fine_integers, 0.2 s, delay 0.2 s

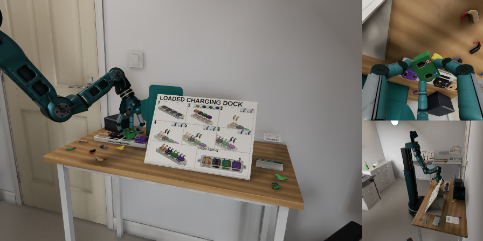R 506 -221 102, 14 9 -99, 5 99 9, 48, tips 0 -31 152, 30 17 152, -28 16 152. Base. Camera -416 -767 446, 91 31 -27, 33 -94 3
50618,-22108,10155,900,29972,1365,4836,0,-3144,15223,2952,1704,15218,-2764,1596,15199,0,0,0

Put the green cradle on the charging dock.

58022,-17333,8241,-5834,30503,485,3347,100,-1938,14824,1153,605,14517,-1069,1199,14608,8,0,5
